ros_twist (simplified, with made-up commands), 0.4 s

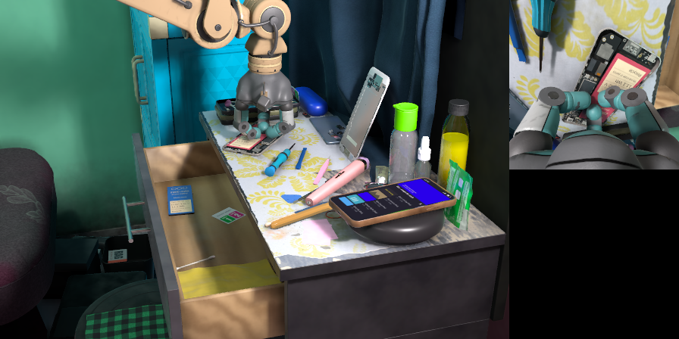R 432 625 764, -4 -1 -100, -99 -14 4, 13, tips 0 -16 110, 15 9 112, -15 9 112. Camera 1159 -273 1224, -58 70 -42, 77 63 -3

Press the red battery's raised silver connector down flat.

twist: {linear: {x: 0.000, y: 0.000, z: 0.000}, angular: {x: 0.00, y: 0.00, z: 0.00}}
gripper: {position: 0.035}
thumb: {thumb_x: 0.000, thumb_y: -0.017, thumb_z: 0.010}
index: {index_x: 0.021, index_y: 0.012, index_z: 0.014}
middle: {middle_x: -0.021, middle_y: 0.012, middle_z: 0.014}
